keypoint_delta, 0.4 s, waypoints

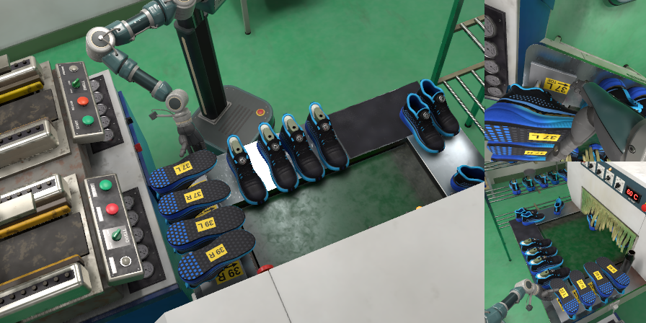R -367 1564 954, 10 27 -96, 15 95 28, 96, tips 15 -29 113, 21 123 113, 4 123 114, -12 124 110, -29 119 90. Base. Camera 1711, -10 85 51, 99 11 0

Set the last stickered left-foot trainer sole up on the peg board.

R513468553t500500500i500500500m500499501r500500500l500500500 B500500500
